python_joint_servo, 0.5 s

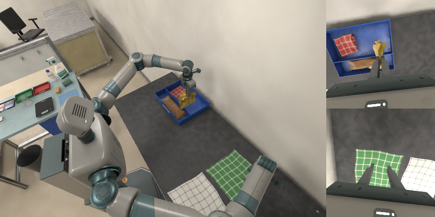R joints 87 40 -95 68 90 -82 -72, 734 -365 120, 0 0 -100, -98 -18 0, 49. L joints 101 42 -104 83 99 -84 50, 690 312 213, 0 -1 -100, 17 -98 1, 7. Torso joints 751. Base. Camera 320 -497 1150, 12 63 -77, 93 -35 -13
right.servo_j([1.517, 0.704, -1.657, 1.188, 1.574, -1.436, -1.263])
right.gripper.move(0.049)
left.servo_j([1.764, 0.734, -1.822, 1.453, 1.728, -1.459, 0.867])
left.gripper.move(0.007)
torso.move(0.751)
base.move(0.000, 0.000, 0.000)

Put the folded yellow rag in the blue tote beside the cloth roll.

right.servo_j([1.518, 0.704, -1.657, 1.189, 1.574, -1.438, -1.262])
left.servo_j([1.732, 0.780, -1.818, 1.251, 1.719, -1.473, 0.624])
